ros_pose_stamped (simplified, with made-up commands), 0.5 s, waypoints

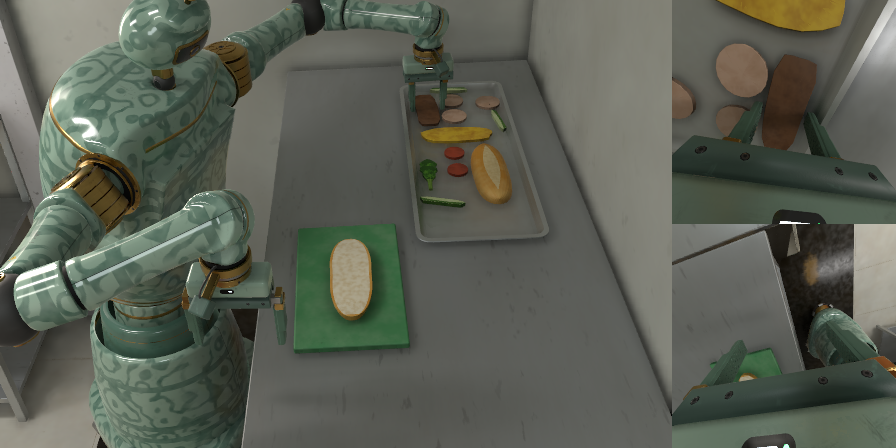R 454 -362 958, 0 0 -100, -95 -31 0, 110. L 474 554 843, 0 1 -100, -92 -40 0, 59. Base. Camera 918 -1048 1774, -32 73 -61, 93 36 -6
right_pose: {position: {x: 0.4538, y: -0.3620, z: 0.9579}, orientation: {x: -0.809, y: 0.588, z: 0.000, w: 0.001}}
right_gripper: {position: 0.1100}
left_pose: {position: {x: 0.4743, y: 0.5538, z: 0.8425}, orientation: {x: -0.837, y: 0.547, z: 0.002, w: 0.003}}
left_gripper: {position: 0.0585}
base: {forward: 0.0000, left: 0.0000, turn_left: 0.000}

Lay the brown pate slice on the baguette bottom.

right_pose: {position: {x: 0.4538, y: -0.3621, z: 0.9578}, orientation: {x: -0.809, y: 0.588, z: 0.001, w: 0.001}}
left_pose: {position: {x: 0.4742, y: 0.5540, z: 0.8347}, orientation: {x: -0.837, y: 0.547, z: 0.002, w: 0.003}}
base: {forward: -0.0001, left: 0.0000, turn_left: 0.000}
